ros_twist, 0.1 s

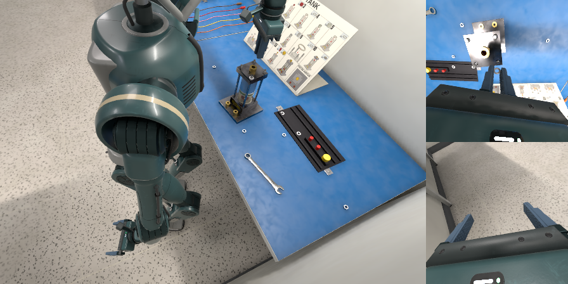R -183 -311 478, -82 -1 -57, -1 100 0, 110. L 343 166 1119, 1 0 -100, -25 97 -1, 14. Base. Camera 165 -491 1568, 6 55 -84, 100 2 9

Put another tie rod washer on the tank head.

right_twist: {linear: {x: 0.000, y: 0.000, z: 0.000}, angular: {x: 0.00, y: 0.00, z: 0.00}}
right_gripper: {position: 0.110}
left_twist: {linear: {x: -0.035, y: -0.003, z: -0.040}, angular: {x: 0.00, y: 0.00, z: 0.00}}
left_gripper: {position: 0.011}
cmd_vel: {linear: {x: 0.000, y: 0.000}, angular: {z: 0.00}}
